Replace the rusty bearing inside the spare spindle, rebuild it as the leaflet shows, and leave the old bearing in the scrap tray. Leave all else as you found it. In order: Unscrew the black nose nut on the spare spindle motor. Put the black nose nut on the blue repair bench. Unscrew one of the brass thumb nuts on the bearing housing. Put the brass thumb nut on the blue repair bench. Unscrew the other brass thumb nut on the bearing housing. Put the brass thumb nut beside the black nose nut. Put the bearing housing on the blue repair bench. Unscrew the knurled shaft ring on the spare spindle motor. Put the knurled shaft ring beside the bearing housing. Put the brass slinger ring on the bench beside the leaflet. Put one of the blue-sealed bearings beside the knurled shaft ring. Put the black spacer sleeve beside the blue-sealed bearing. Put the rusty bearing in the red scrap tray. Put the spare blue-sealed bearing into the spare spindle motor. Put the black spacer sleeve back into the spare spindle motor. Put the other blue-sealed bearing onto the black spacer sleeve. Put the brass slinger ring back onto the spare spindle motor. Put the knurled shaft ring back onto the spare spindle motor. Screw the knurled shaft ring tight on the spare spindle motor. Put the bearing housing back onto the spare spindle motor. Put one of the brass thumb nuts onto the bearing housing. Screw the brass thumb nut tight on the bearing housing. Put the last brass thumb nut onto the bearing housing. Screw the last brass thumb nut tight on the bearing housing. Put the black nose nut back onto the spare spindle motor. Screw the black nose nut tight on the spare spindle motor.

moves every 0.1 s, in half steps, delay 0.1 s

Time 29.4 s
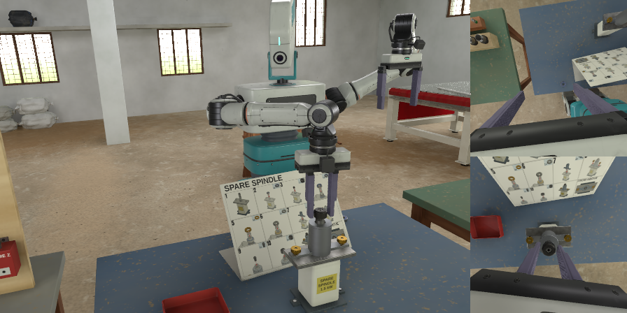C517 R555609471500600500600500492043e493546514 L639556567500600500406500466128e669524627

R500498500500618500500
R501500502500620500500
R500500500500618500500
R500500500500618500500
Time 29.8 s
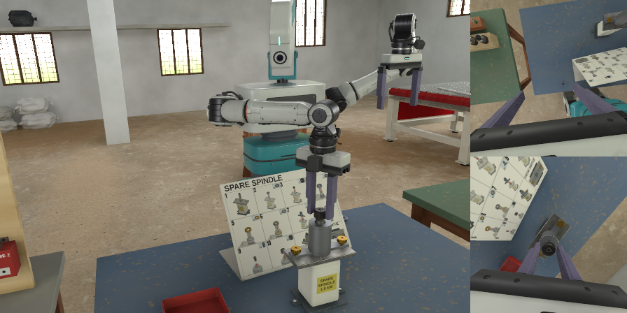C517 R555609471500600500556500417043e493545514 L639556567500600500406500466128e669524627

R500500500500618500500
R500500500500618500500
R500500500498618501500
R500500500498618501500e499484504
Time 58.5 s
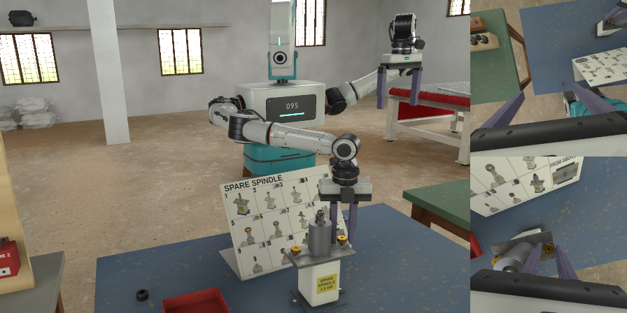C517 R571632477500600500596500471034e507558515 L639556567500600500406500466128e669524627

R500500500500618500500
R500500500500618500500
R500500500500618500500
R500500500500618500500
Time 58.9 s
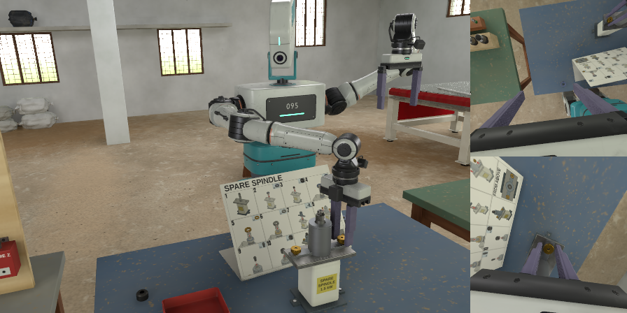C517 R571632477500600500537500407034e507558515 L639556567500600500406500466128e669524627

R500500500500618500500
R500500500500618500500
R500500500500620500500
R500500500500620500500
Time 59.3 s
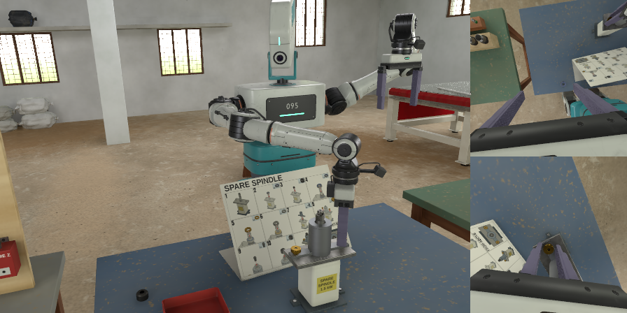C517 R571632477500600500451500413034e507557515 L639556567500600500406500466128e669524627

R500500500498618501500
R500500500498618501500
R500500500500618500500
R500500500500618500500e501490502
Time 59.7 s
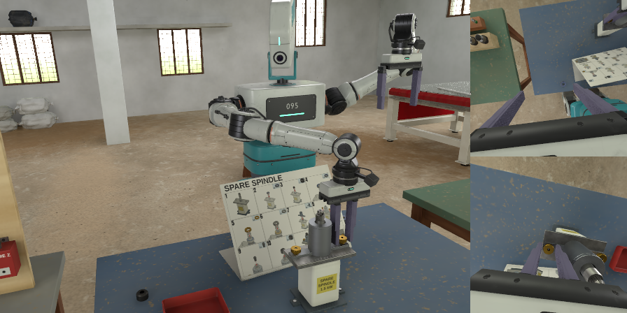C517 R571632477500600500401500485034e507557515 L639556567500600500406500466128e669524627

R500500500500618500500
R500498500500618500500
R500500500500618500500
R500500500500618500500
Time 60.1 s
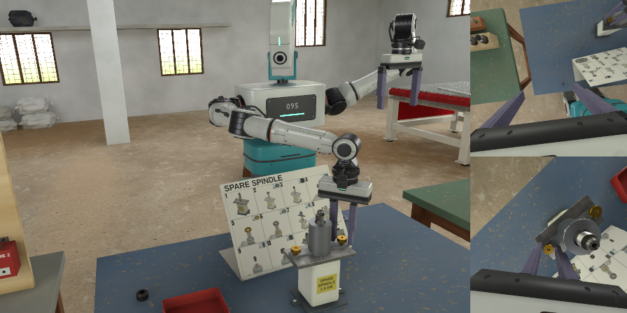C517 R571632477500600500426500568034e507555515 L639556567500600500406500466128e669524627

R500500500500610500466
R500500500500570500500
hold
hold
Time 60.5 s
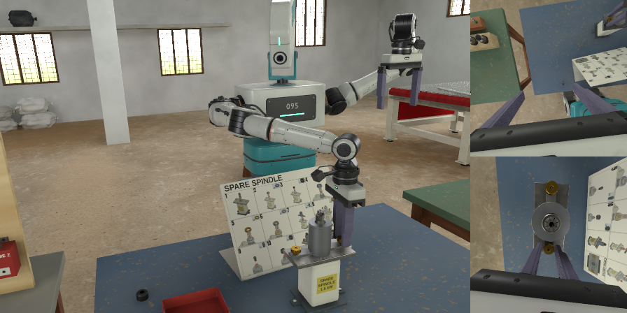C517 R571632477500600500482500598030e507554515 L639556567500600500406500466128e669524627

hold
hold
R500500500500492500500
R500500500500450500500
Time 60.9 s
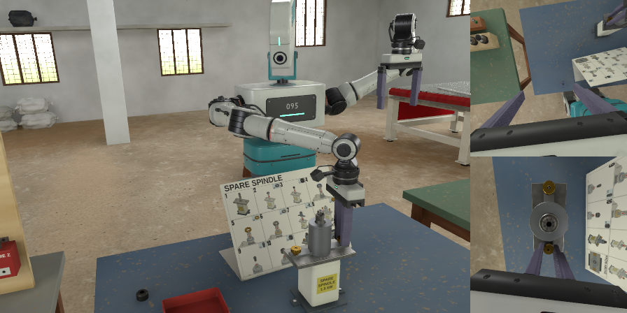C517 R571632477500600500479500598025e507554515 L639556567500600500406500466128e669524627

R500500500500406500500
R500500500500386500500
R500500500500382500500
R500500500500382500500
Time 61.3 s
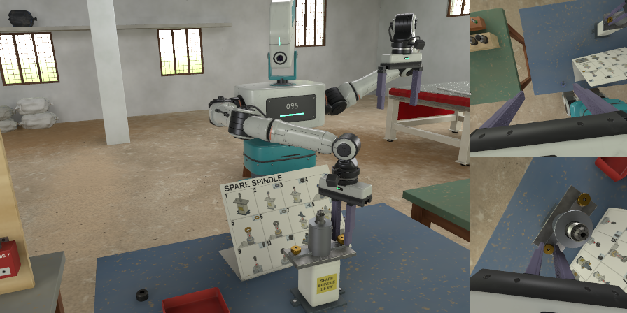C517 R571632477500600500416500554025e507556515 L639556567500600500406500466128e669524627

R500500500500382500500
R500500500500382500500
R500500500500382500500
R500500500500382500500
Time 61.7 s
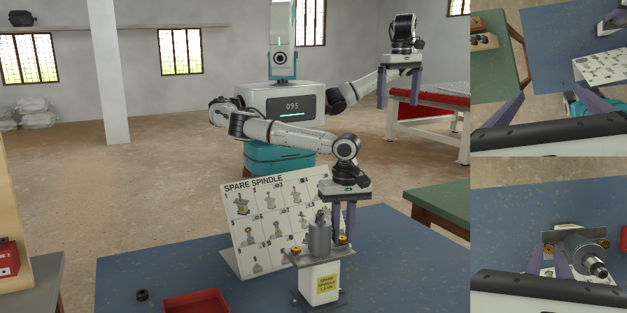C517 R571632477500600500405500468025e507557515 L639556567500600500406500466128e669524627

R500500500500380500500
R500500500500380500500
R500500500500382500500
R500500500500382500500
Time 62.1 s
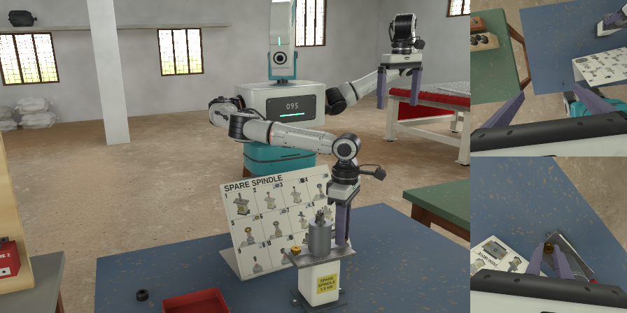C517 R571632477500600500466500406025e507558515 L639556567500600500406500466128e669524627

R500500500500382500500
R500500500500382500500
R500500500500382500500
R500500500500382500500
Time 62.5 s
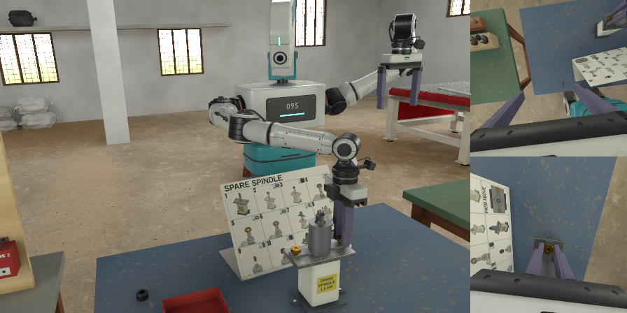C517 R571632477500600500552500414025e507558515 L639556567500600500406500466128e669524627

R500498500500380500500
R500498500500380500500
R500498500500382500500
R500498500500382500500
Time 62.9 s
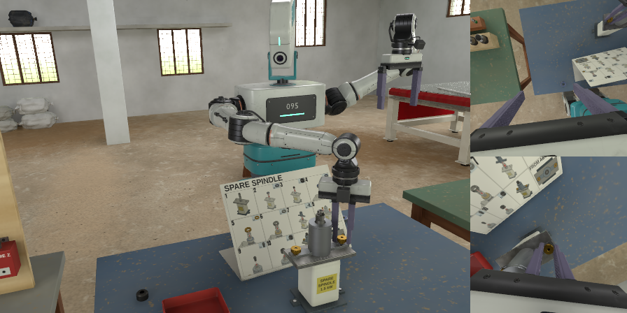C517 R571632477500600500599500487025e506559515 L639557567500600500406500466128e669524627

R500498500500390500500
R500498500500432500500
R500500500500476500500
hold
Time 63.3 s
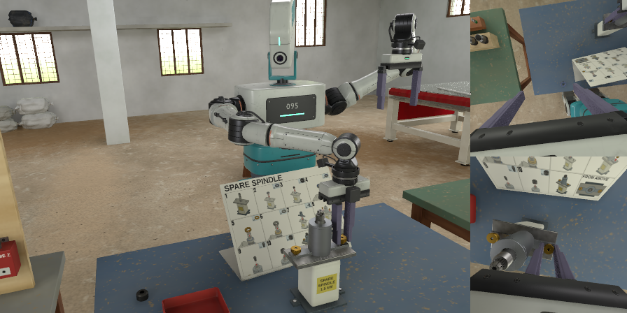C517 R571632477500600500592500539025e506559515 L639556567500600500406500466128e669524627

hold
R500500500500500500510
hold
hold
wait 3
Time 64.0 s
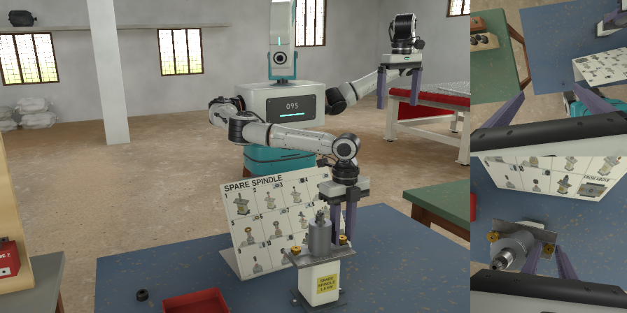C517 R571632477500600500592500539035e506559515 L639556567500600500406500466128e669524627

R500500500500508500500
R500500500500550500500e503490501 Le501500502
R500500500500594500500
R500498500500614500500
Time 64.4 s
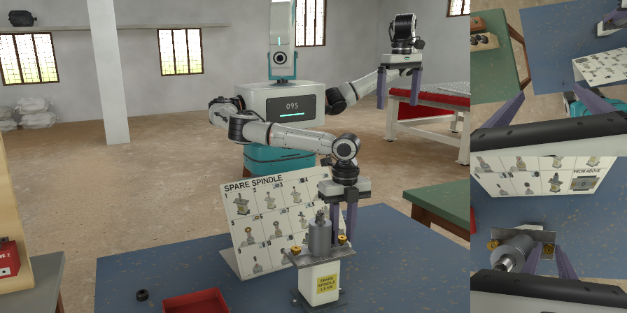C517 R571632477500600500600500504035e506558515 L639556567500600500406500466128e669524627

R500500500500618500500
R500500500500618500500
R500500500500618500500
R500500500500618500500
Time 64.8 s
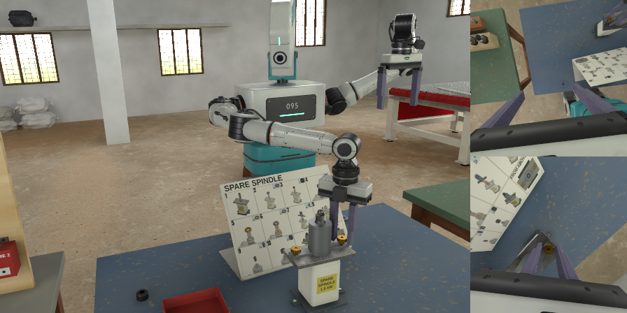C517 R571632477500600500566500425035e507558515 L639556567500600500406500466128e669524627

R500500500500618500500
R500500500500618500500
R500500500500618500500
R500500500500620500500
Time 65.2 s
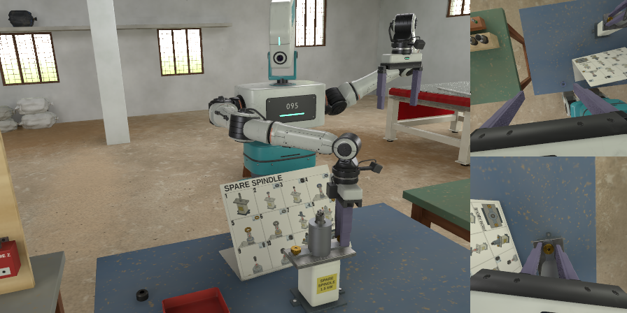C517 R571632477500600500482500402035e507557515 L639556567500600500406500466128e669524627

R500500500500620500500
R500500500498618501500
R500500500498618501500
R500500500500618500500
